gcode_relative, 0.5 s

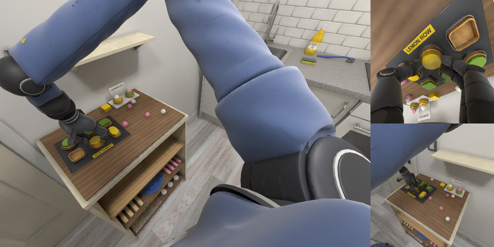R 690 -12 54, 27 -11 -96, 56 83 6, 46, tips 0 -34 176, 15 29 177, -15 39 178. Base. Camera 119 -55 562, 54 -45 -71, -64 -77 0

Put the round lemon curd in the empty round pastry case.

G91 G1 X-0.6 Y0.4 Z-2.1 A0.0 B0.0 C0.0 S45.0
M100 (thumb) 0.0 -7.5 1.5
M100 (index) 0.0 6.5 1.9
